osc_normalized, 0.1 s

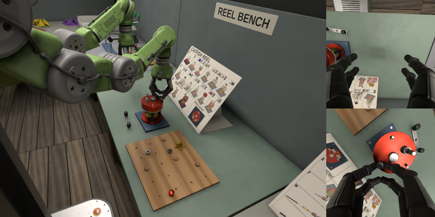R 530 163 130, 0 0 -100, -86 51 0, 12, tips 18 -15 146, 18 14 146, -18 6 144, -18 -6 143. L 446 401 203, 0 0 -100, -1 100 0, 108, tips 18 62 147, 18 -62 146, -18 -62 147, -18 62 147. Base. Camera 191 -527 588, 38 73 -57, 90 -42 6

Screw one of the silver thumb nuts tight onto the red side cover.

[0.015, -0.021, -0.001, -0.001, 0.001, -0.351, 1.00, 0.000, -0.008, 0.005, 0.000, 0.010, 0.011, 0.000, 0.009, 0.011, 0.000, -0.012, 0.010, 0.000, 0.000, 0.000, 0.000, 0.000, 0.000, -0.72, 0.000, 0.000, 0.000, 0.000, 0.000, 0.000, 0.000, 0.000, 0.000, 0.000, 0.000, 0.000, 0.000, 0.000, 0.000]
